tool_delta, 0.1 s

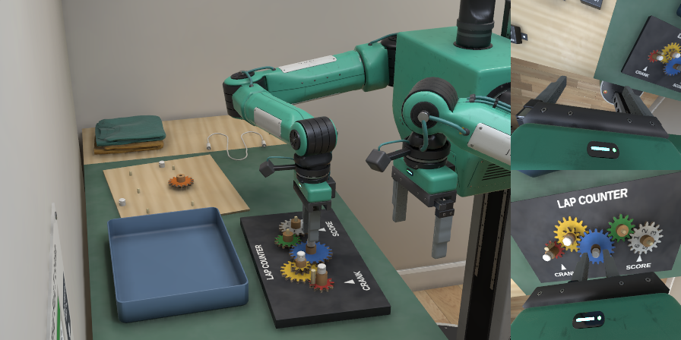R 104 744 1308, -1 100 -1, -22 1 98, 28. L 249 573 1003, 0 100 0, -33 0 95, 110. Base. Camera 1630, -1 42 91, 100 1 0

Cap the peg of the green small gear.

R518518483500500500500 L500500500500500500500
